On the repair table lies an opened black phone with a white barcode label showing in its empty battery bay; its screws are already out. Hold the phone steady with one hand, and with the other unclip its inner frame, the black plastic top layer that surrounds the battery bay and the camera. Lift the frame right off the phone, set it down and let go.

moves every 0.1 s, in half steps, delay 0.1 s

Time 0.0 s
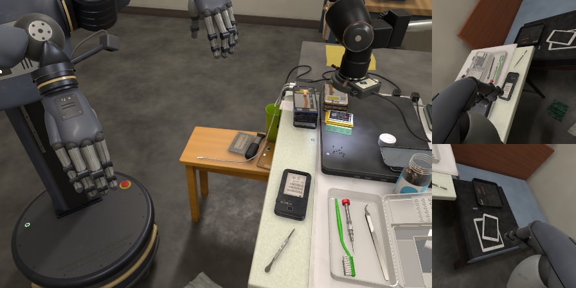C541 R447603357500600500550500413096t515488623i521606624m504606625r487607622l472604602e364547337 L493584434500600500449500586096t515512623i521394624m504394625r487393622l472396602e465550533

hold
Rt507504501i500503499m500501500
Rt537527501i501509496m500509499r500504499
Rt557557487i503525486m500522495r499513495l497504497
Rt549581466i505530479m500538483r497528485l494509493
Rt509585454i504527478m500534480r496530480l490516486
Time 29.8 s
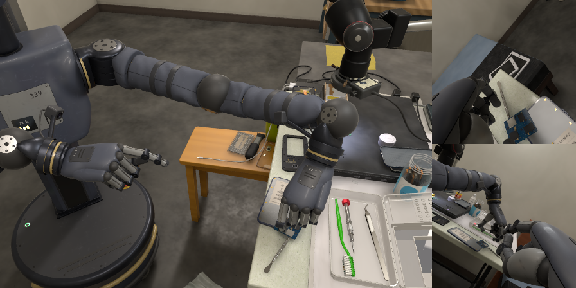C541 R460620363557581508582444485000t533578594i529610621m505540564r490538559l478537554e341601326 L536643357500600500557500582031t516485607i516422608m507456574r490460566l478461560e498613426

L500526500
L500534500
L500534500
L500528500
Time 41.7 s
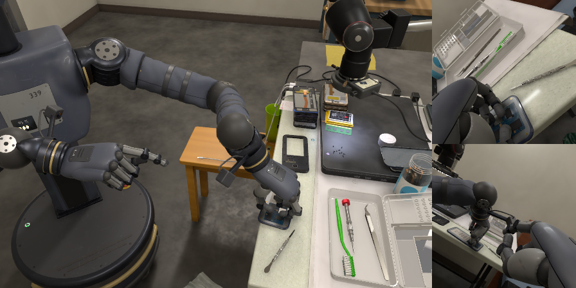C541 R460620363558581508581444485000t533578594i529610621m505540564r490538559l478537554e341601326 L530653366501600499408501538005t518467606i518439607m507456574r490460566l479461560e502634451

Lt500501501
Li499497503
hold
Li499497503
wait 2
L500520500i499496503
L500524500i499496504
L500526500t500502502
L501530502
hold
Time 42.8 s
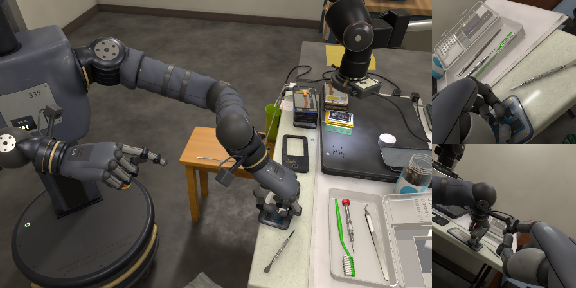C541 R460619364558581508581444485000t533578594i529610621m505540564r490538559l478537554e341601326 L530653366501600498408502538005t518467606i518439607m507456574r490460566l479461560e502634452

L500532500
Li499495504
L501534502t500503502
Li498495505
hold
hold
Lt500503503
L500534500i498494505
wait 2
L500530500i498494506
L500522500t500503504
L501516502t500504504i498493506
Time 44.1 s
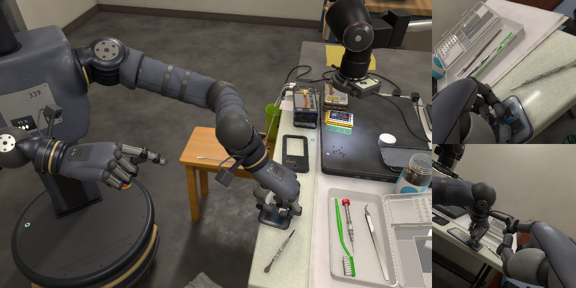C541 R460619364558581508581444485000t533578594i529610621m505540564r490538559l478537554e341601326 L530653366501600498408502538005t517467606i518439607m507456574r490460566l479461560e502635452

L501514502
L500512500
L502510499t500504502i498493504
L502510501t500503501
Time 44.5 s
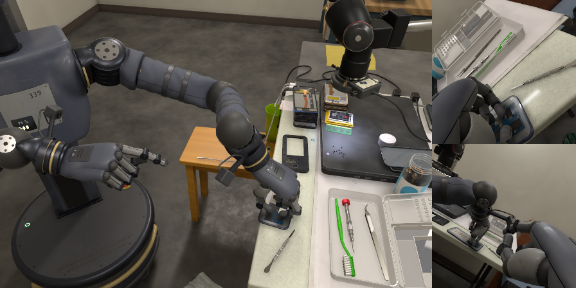C541 R460620363558581508581444485000t533578594i529610621m505540564r490538559l478537554e341601326 L530652366501600499408501538005t517468608i518439609m507456574r490460566l479461560e502634451

hold
L500508500t500502500i499494503
Lt500501499i499495502
L501508498t500499499
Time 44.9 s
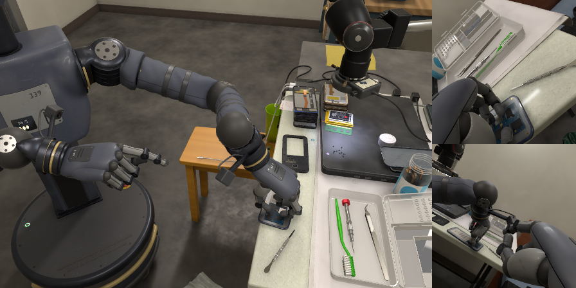C541 R460620363558581508581444485000t533578594i529610621m505540564r490538559l478537554e341601326 L530652366500600499408501538009t517471608i517437610m507456574r490460566l479461560e502634451

L501506498t500498499
Lt500498499i499496502
Lt500498499i499497501
Li499498501
hold
Li499499501
L499508498
L499514498i500499500
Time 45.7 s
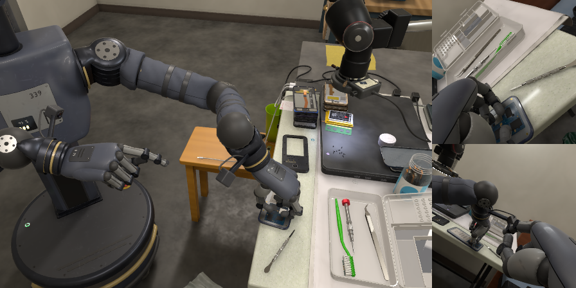C541 R460620363558581508581444485000t533578594i529610621m505540564r490538559l478537554e341601326 L530652366500600499408500538006t517468606i517436609m507456574r490460566l479461560e502634451

L500518500i500499501
L500520500i499499501
L500522500t500500499i500501500r500500499l500500499
L500526500t500497499i500504499m500500497r500500497l500500498
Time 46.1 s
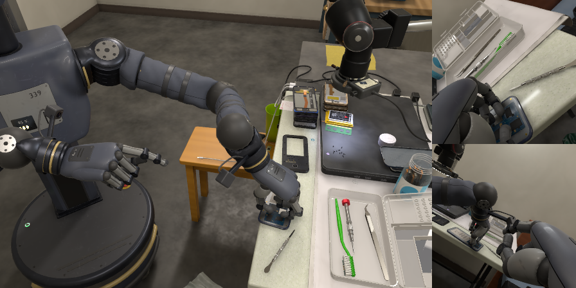C541 R460619363558581508581444485000t533578594i529610621m505540564r490538559l478537554e341601326 L530653366501600499408501538006t517467606i518437607m507456574r490460566l479461560e502634451

Lt501495499i501505499l501500497
L498526501m500500497r500500497
Lm500500497r500500497l501499497
L496528501t500499500m500500497r500500497
